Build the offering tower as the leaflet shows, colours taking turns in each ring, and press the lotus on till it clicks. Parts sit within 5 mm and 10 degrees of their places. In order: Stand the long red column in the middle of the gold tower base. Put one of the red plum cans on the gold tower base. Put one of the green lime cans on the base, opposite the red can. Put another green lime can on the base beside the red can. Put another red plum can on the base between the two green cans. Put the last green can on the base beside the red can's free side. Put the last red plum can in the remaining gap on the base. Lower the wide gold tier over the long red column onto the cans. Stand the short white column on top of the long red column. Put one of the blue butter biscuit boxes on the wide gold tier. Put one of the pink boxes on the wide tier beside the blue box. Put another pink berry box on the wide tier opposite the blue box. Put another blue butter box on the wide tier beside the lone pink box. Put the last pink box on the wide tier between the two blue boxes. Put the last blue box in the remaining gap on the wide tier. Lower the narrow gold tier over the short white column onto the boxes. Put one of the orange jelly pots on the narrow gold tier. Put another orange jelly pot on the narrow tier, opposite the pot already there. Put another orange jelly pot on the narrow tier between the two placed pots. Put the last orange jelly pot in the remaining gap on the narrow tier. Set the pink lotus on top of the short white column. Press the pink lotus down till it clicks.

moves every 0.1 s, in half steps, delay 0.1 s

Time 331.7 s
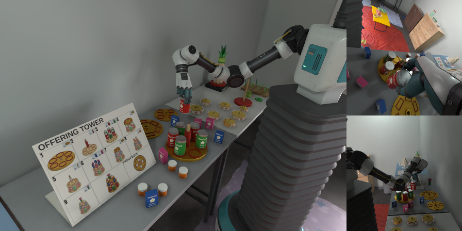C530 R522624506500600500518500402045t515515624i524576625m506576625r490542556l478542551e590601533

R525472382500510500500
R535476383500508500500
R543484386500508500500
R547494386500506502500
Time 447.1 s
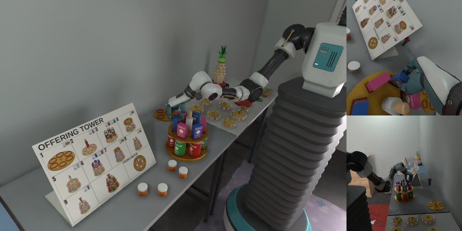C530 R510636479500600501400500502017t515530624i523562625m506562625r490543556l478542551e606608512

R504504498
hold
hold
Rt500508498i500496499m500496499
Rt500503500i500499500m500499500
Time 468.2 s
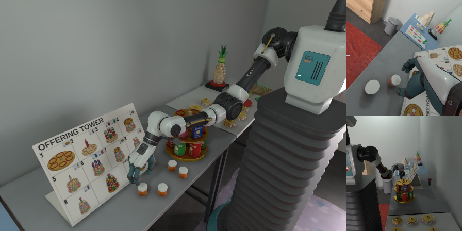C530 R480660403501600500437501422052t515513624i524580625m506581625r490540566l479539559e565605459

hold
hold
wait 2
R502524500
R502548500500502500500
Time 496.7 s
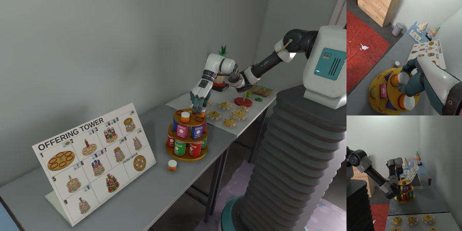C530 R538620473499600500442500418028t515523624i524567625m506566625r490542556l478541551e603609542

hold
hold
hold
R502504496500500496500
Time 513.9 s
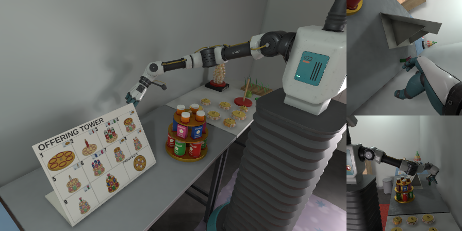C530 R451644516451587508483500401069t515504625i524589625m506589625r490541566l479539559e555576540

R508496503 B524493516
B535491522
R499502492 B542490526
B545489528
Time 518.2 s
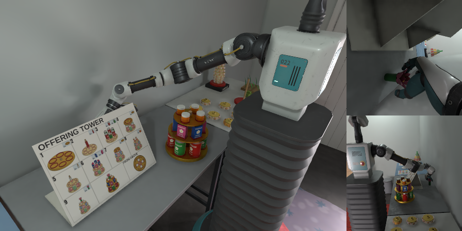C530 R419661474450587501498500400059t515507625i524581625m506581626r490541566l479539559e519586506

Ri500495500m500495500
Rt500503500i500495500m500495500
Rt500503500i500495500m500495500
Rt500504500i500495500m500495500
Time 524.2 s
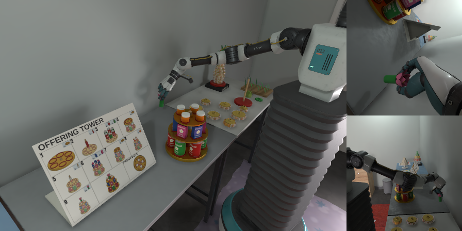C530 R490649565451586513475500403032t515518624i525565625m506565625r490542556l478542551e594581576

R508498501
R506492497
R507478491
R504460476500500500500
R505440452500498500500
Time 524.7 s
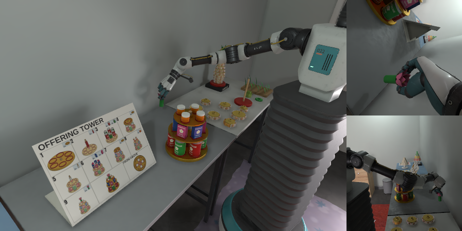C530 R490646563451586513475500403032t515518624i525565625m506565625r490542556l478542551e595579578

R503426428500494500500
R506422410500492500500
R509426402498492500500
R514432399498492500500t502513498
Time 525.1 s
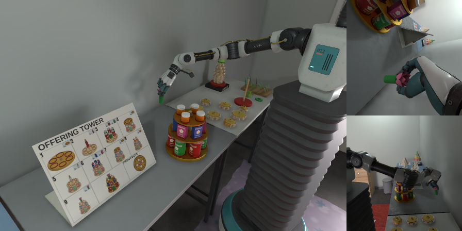C530 R490633548451587510479500402032t515518624i525565625m506565625r490542556l478542551e595574581

R518434397498492500500
R524436396498492500500
R530438396498492500500
R534440399500492500500
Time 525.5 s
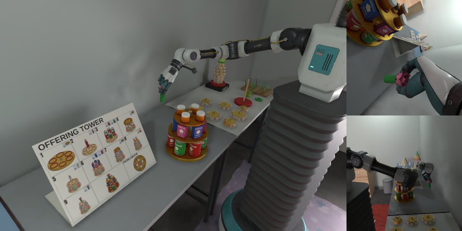C530 R493621529451587507484499401032t516518624i525565625m506565625r490542556l478542551e594576579

R540440399500490500500
R546442400498490500500
R551444402498490500500
R557446405498492500500
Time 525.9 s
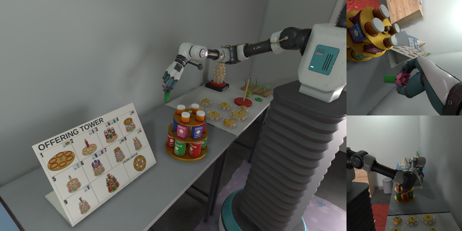C530 R500610510451587503490498401032t516518624i525565625m506565625r490542556l478542551e592582573

R561450407500492500500
R567452408498490498500
R573458408498490498500
R579466413498490500500
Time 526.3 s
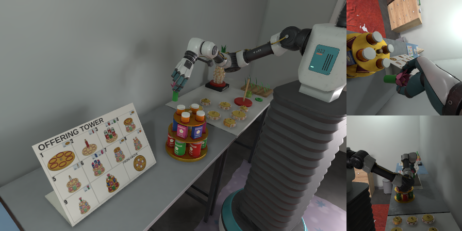C530 R512601493452587500496498400032t516518624i525565625m506565625r490542556l478542551e591591563

R580480417500490500500
R575498431500492500500
R561514446500494498500
R539530468
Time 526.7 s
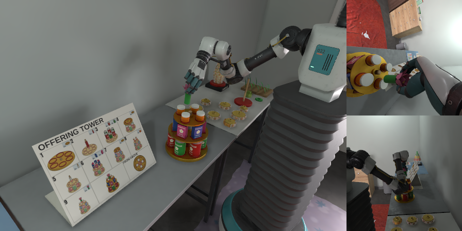C530 R525599479452587497501497400032t516518624i525565625m506565625r490542556l478542551e593603549

R520532484
R509522495
hold
hold
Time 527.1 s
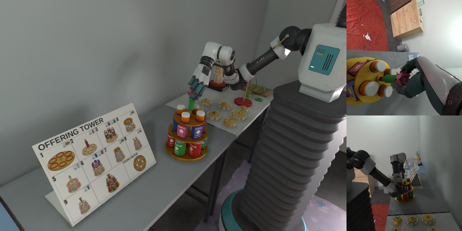C530 R528603478452588497501497400032t516518624i525565625m506565625r490542556l478542551e596607546

hold
hold
hold
R502502496
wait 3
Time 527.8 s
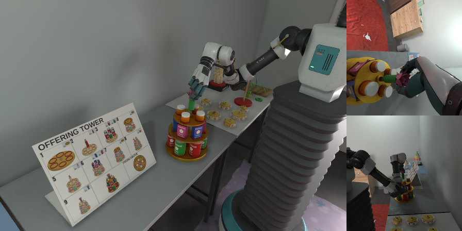C530 R527604477452588497501497400032t516518624i525565625m506565625r490542556l478542551e596607545

R502506500500498500500
R500512500500496498500
R498516500
R500514498
hold
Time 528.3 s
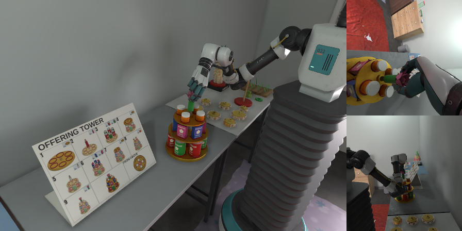C530 R527606478453588496503497400032t516518624i525565625m506565625r490542556l478542551e597607546

hold
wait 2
R504504498
R504508498
R504510498
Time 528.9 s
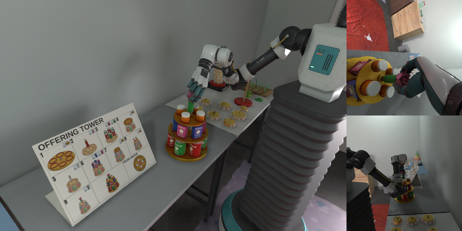C530 R527607478453588496503497400032t516518624i525565625m506565625r490542556l478542551e597607546

R504510498
R504510498
R504512498
R502512498
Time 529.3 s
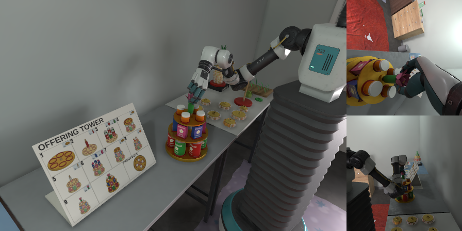C530 R527609478453588496503497400032t516518624i525565625m506565625r490542556l478542551e598608547

R502512496
R504512496
R504510498
hold
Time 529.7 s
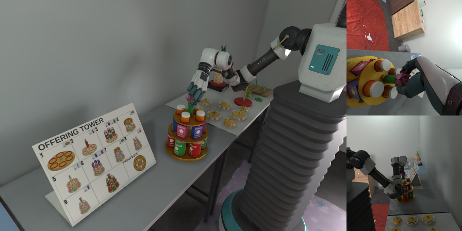C530 R527611478453588496503497400030t516519624i525565625m506564625r490542556l478542551e599609546

hold
R504502498
hold
Rt501511499i498493498m500496499
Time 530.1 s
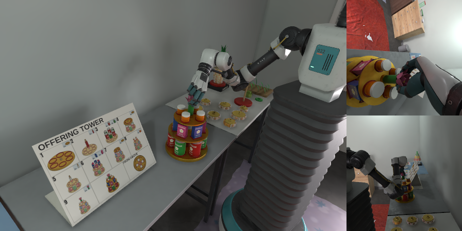C530 R527611478453588496503497400030t516519624i525565625m506564625r490542556l478542551e599609547

hold
Rt500508499i499495499m500497500
Rt500503500i500498500m500499500
Rt500499500i501501500m500501500
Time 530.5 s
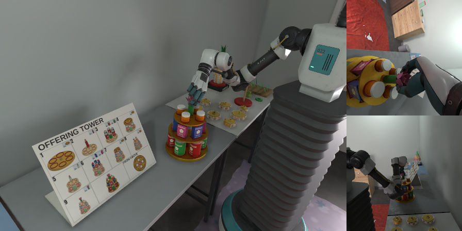C530 R527611478453588496503497400031t516518624i524565625m506564625r490542556l478542551e600609547

Rt500497500i500503500m500504500
Rt500495500i500505500m500505500
Rt500485500i500521500m500521500r500499502l501498502
Rt499486500i500520500m500521500r500498506l501498505
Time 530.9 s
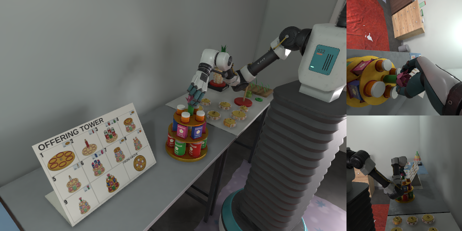C530 R527611478453588496503497400047t516511625i525574626m506573626r490542557l478541552e600609547

Rt499494500i499514500r500500505l500499504
Rr500499503l500499503
Rr500500502l500500502
R502498498r500500502
R502488498r500500502l500500502
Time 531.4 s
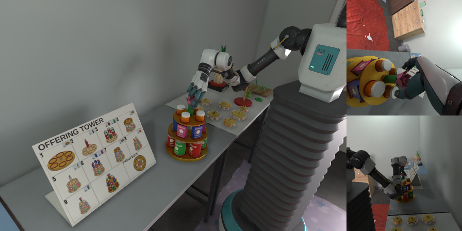C530 R527611478453588496503497400068t515505625i524588626m506588625r490541563l478539557e599609546

R502476498498500498500r500500502
R502464500495498489500r500500502l500500502
R500460502490496479500r500500502l501500501
R499464506487496471500r500499501l501500501
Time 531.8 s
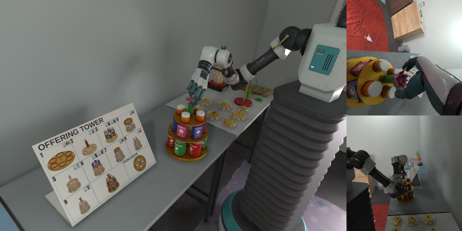C530 R527606478457590494503495400068t515505625i524588626m506588625r490541565l478539559e595604549

R499474506485494468500
R499480506485494468500
R498482504483494470500
R498484504483496470500
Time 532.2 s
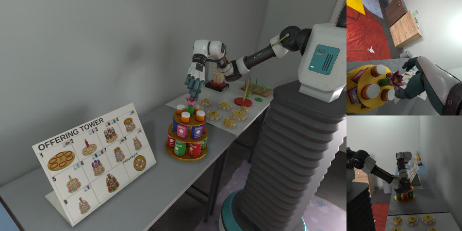C530 R527602479476596484505485401068t515505625i524588626m506588625r490540566l479539560e589595555

R499486506485494470500
R499484506485494470500
R500484504485494470500
R500484504485494468500
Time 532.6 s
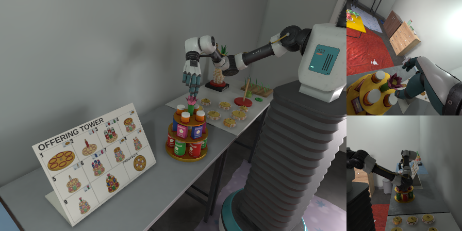C530 R527598479495596474505474404068t515505625i524588626m506588625r490540566l479539560e585590557

R500486504487494471500
R502490504490496481500
hold
R504500500
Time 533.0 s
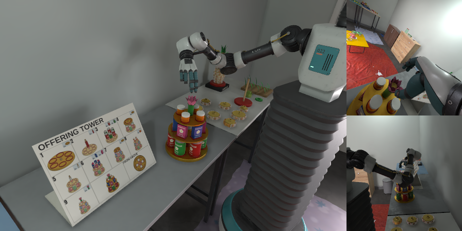C530 R527596480512593466503466406068t515505625i524588626m506588625r490540566l479539560e583588556

hold
hold
hold
hold
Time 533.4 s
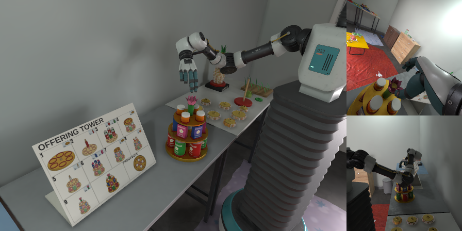C530 R527596480512593466503466406068t515505625i524588626m506588625r490540566l479539560e583588556

R504502500
hold
hold
R504500500
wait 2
Rt505503500i500503499m500501500
Rt531520499i501515497m500511501r500500505l500500501
Rt552545486i502534489m500529499r498509535l499500516
Rt548566468i502542480m499551486r493552553l493521540
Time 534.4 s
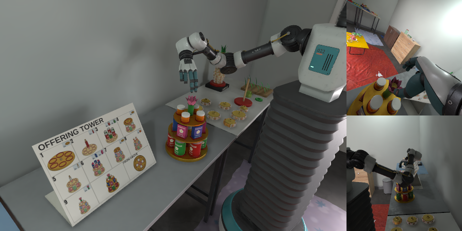C530 R527596480512593466503466406066t536516625i524599624m506596626r490539570l479539561e583588556

Rt515573455i501531481m498546481r492596528l482564536
Rt487556462i501516487m498527483r495586498l480578507
Ri501509491m499510491r499546482l486555487
Rt491509494i499501499m500502498l497517491
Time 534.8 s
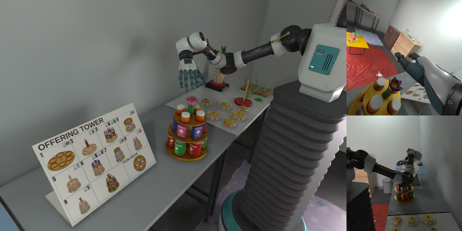C530 R527596480512593466503466406029t564598577i526637603m505647608r483633608l460609597e583588556

Rt498494506i493478518m499480513r501494504l500502498
Rt495479513i490445528m499432517r502457517l502483510
Rt484466512i493421520m501404484r505415497l511443508
Rt472457502i498438506m502425456r506418460l518427479
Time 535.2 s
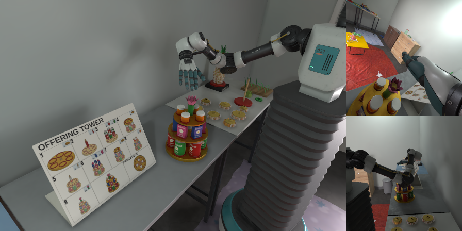C530 R527596480512593466503466406000t554589586i517601625m503598625r484607619l460605599e583588556

Rt471462493i500467498m503467458r505453451l514447461
Rt481476494m501494481l510482466
Rt491492496i500496499m500498493
Rt497498498i501496499m500500495r500500494l501500494
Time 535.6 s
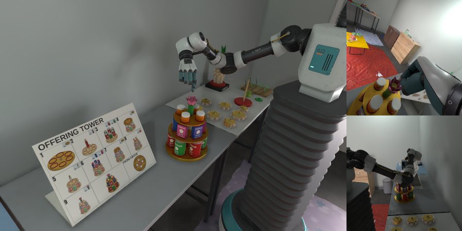C530 R527596480512593466503466406000t524546582i517552626m506544578r490540571l478538565e583588556

R504510498t498498499i501496499l500501496
R506526499
R506540499
R504542500
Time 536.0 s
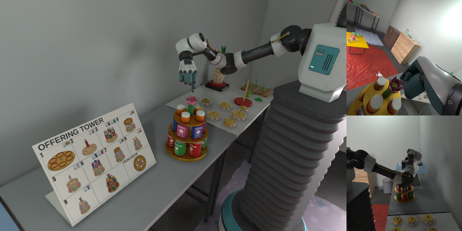C530 R527599480512593466503466406000t521544581i518548625m506544574r490540567l478539560e584589556

R504538500
R504534500
R504528498
R504522498
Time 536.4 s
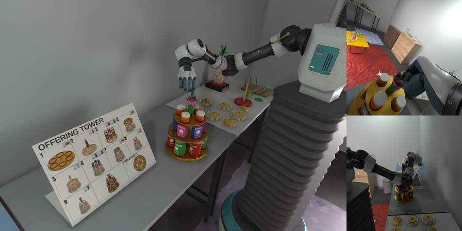C530 R527606480512593466503466406000t521544581i518548625m506544574r490540566l478539560e586592555

R504516498
R504516500
R504518500
R504524500i499500500
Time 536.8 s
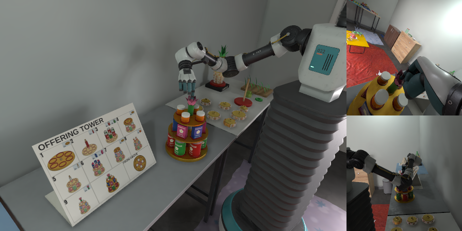C530 R527608480511593466503465406000t521544581i518549625m506544574r490540566l478539560e586592555

R504528500
R504530502i500498499
R504532502i500496499
R504532502i501495498
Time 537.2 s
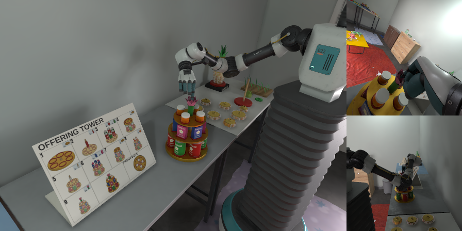C530 R527608479511593464503464407000t521544581i516554626m506544574r490540566l478539560e586593555

R504532502i501490497
Ri502488496
Ri502486496
Ri502485496
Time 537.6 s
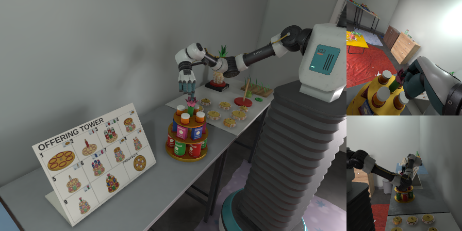C530 R527608479511593464503463407000t521544581i516556627m506544574r490540566l478539560e586593555

Ri502485495
Ri502488496
R504518504i502489496
R504502504508502499500i502488496
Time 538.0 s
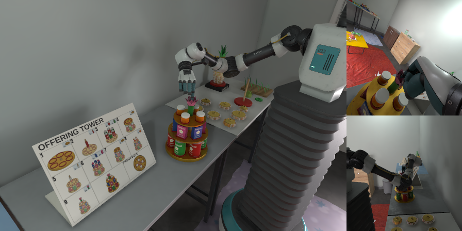C530 R527608479511593464503463407000t521544581i517551626m506544574r490540566l478539560e586592555

R504486504508502499500i502489496
R506470503506500499500i502491496
R508454503504500498500i501497499
R508450501504500500500i499502501
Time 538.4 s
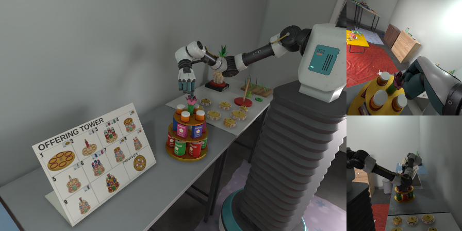C530 R527605480512594467502467406000t521544581i519540622m506544574r490540566l478539560e585591555

R508456501i499504502
R510464499i499503501
R529470495504500500500i500502501
R551476491506500501500
